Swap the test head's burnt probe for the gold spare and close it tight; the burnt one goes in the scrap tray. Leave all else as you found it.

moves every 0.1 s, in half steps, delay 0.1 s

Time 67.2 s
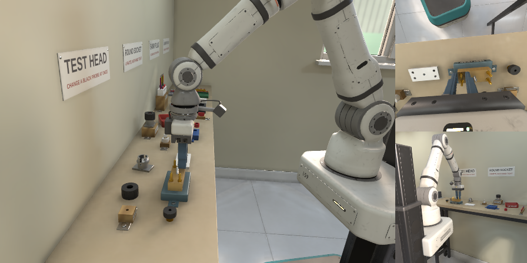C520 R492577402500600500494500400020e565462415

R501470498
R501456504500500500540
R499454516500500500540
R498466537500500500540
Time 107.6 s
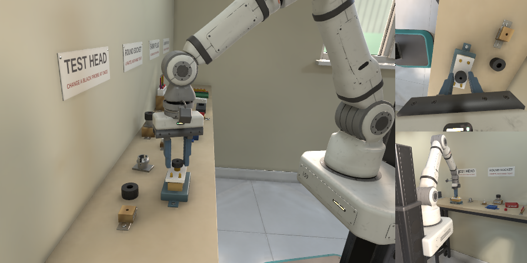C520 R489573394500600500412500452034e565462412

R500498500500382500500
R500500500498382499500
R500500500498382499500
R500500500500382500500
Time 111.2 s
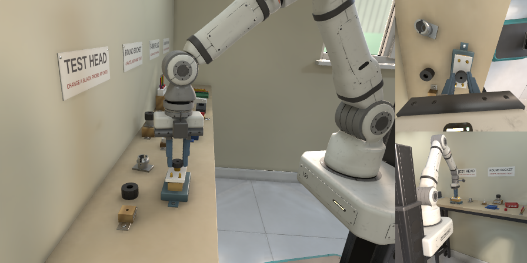C520 R489573394500600500600500497027e565462412

R500500500503620499500
R500500500502620501500
R500500500502618501500
R500500500502618501500
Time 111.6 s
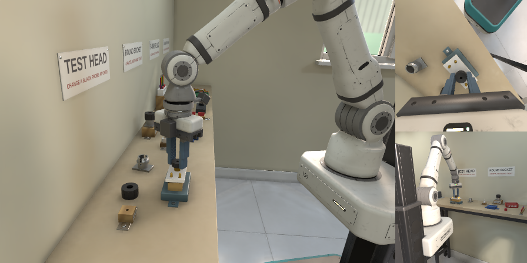C520 R489573394500600500565500424026e565462412

R500500500502618501500
R500500500502618501500
R500500500502618501500
R500500500502620501500
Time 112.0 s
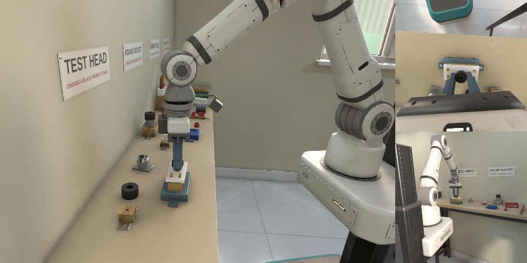C520 R489573394501600500487500401026e564462412

R500500500502620501500
R500500500504618501500
R500500500504618501500
R501500498502618501500
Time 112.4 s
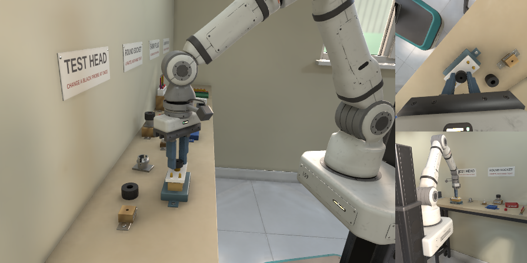C520 R489573394500600500418500443026e565462412

R501500498502620501500
R501500498502620501500
R500500500500608500500
R500500500500580500500
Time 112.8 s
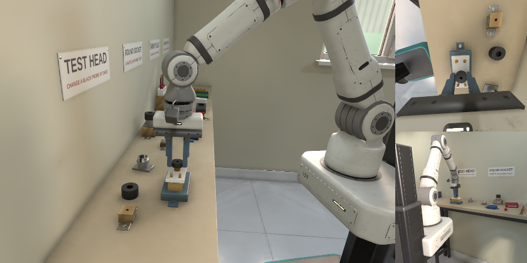C520 R489573394500600500402500519026e565462412

R500500500500464500500
hold
hold
hold
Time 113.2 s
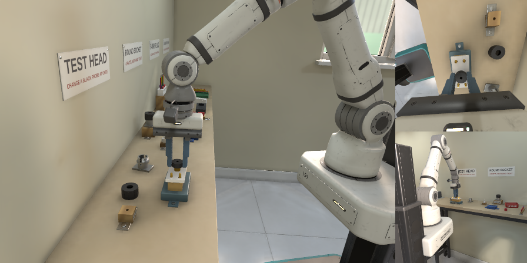C520 R489573394500600500400500504026e565462412

hold
R500500500500526500500
R500500500500554500500
R500500500500566500500
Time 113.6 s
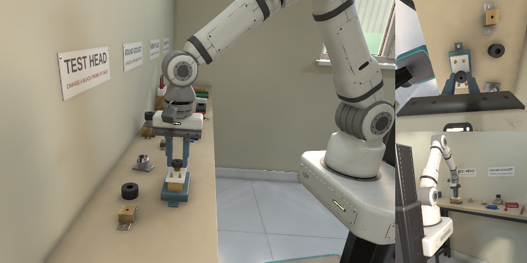C520 R489573394500600500402500520026e565462412

R500500500502562501500
R500500500502554501500
R500500500500548500500
R500500500500540500500
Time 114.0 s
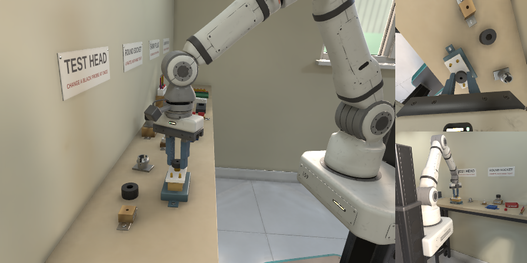C520 R489573394500600501416499554026e564462412

R502500501500534500500
R500500500500522500500
hold
hold
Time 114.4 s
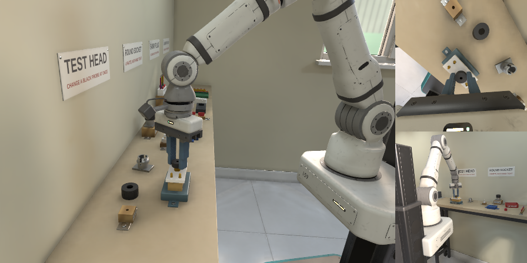C520 R489573394500600501425500566027e564462412

R500500500500504500500
hold
R500500500500502500514
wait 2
R500500500500502500500
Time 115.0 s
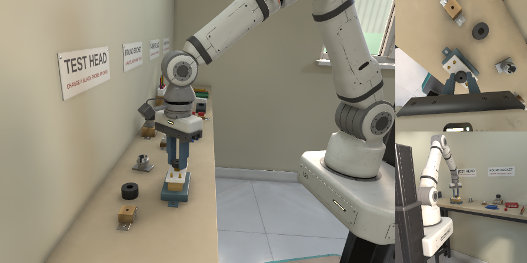C520 R489573394500600501425500566034e564462412

hold
hold
R502486501
R502462501
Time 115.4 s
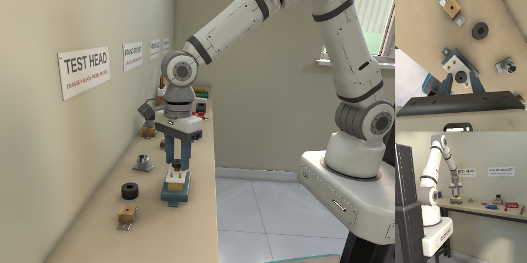C520 R489573394500600501426500567041e565462412

R511436499500500500540
R523418500
R530416498
R528428499
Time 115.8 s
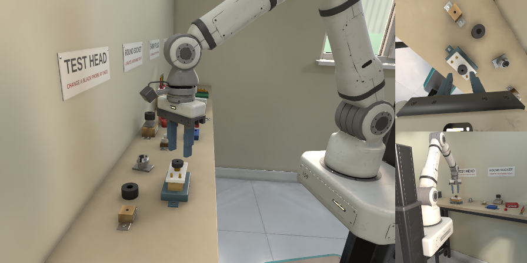C520 R492560394500600501426500567047e574457414

R520454498
R509480499
hold
hold
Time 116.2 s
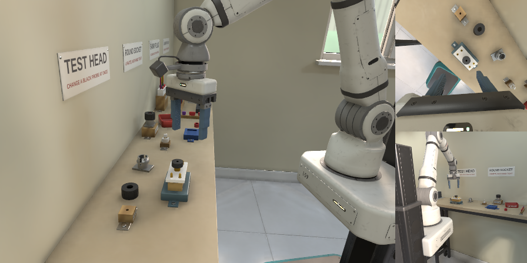C520 R496551393500600501426500567081e578455414

hold
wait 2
R499500502
hold
hold
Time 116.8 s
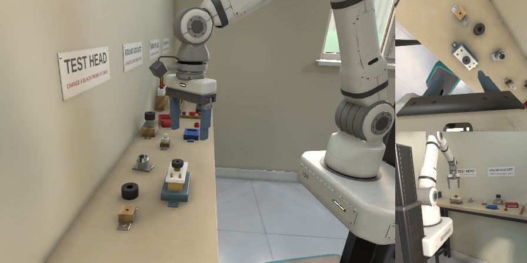C520 R496552393500600501426500567081e578455414

hold
hold
hold
hold
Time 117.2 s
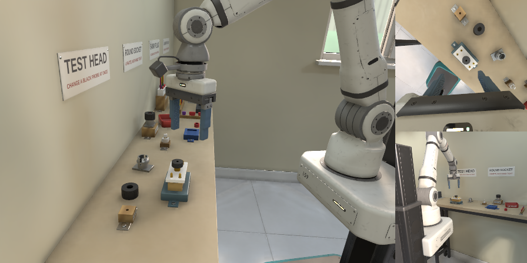C520 R496552393500600501426500567081e578455414

hold
hold
hold
hold
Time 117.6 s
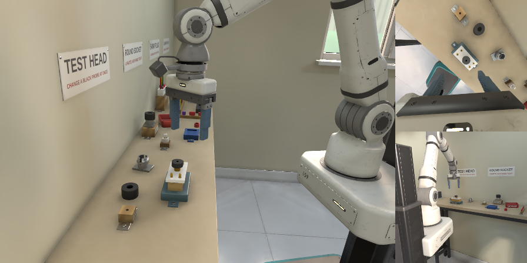C520 R496552393500600501426500567081e578455414

done
